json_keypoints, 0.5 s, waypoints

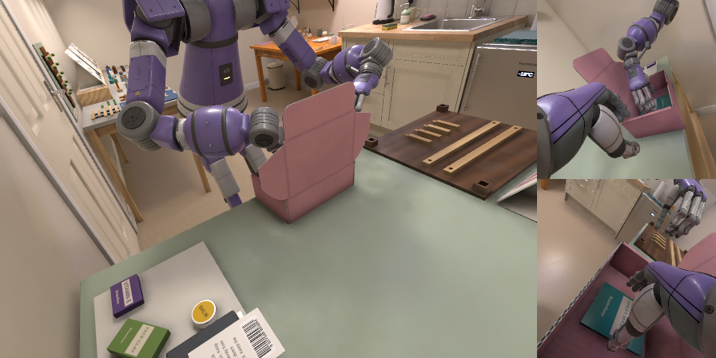R 445 -64 825, 0 0 -100, 10 99 0, 94, tips 14 -6 124, 21 104 125, 4 102 127, -12 105 122. L 460 137 922, 9 -33 -94, -25 91 -34, 46, tips 15 -16 124, 21 -77 125, 4 -77 125, -13 -78 121. Base. Camera 906 -501 1261, -68 48 -56, 64 75 -14
{"right": {"points": [445.0, -64.1, 944.8, 439.4, -120.7, 824.7, 451.2, -7.1, 824.9], "thumb": [14.5, -6.2, 124.4], "index": [21.4, 103.7, 124.8], "middle": [4.1, 102.3, 126.8], "ring": [-12.3, 104.9, 122.0]}, "left": {"points": [449.4, 176.1, 1035.0, 451.8, 166.5, 910.9, 468.5, 106.7, 933.5], "thumb": [14.6, -16.3, 124.4], "index": [20.7, -77.4, 125.1], "middle": [4.4, -77.4, 125.1], "ring": [-12.5, -78.4, 121.3]}, "base": [0.0, 0.0, 0.000]}

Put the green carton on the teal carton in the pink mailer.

{"right": {"points": [427.4, -108.7, 1020.9, 410.5, -164.4, 901.0, 443.7, -53.2, 900.8], "thumb": [15.5, -11.2, 123.4], "index": [21.4, 105.7, 124.8], "middle": [4.1, 106.3, 125.9], "ring": [-12.3, 106.4, 122.0]}, "left": {"points": [449.3, 176.0, 1034.7, 451.6, 166.4, 910.6, 468.3, 106.8, 933.1], "thumb": [14.7, -17.2, 124.8], "middle": [4.4, -77.5, 125.1]}, "base": [0.1, 0.0, 0.000]}
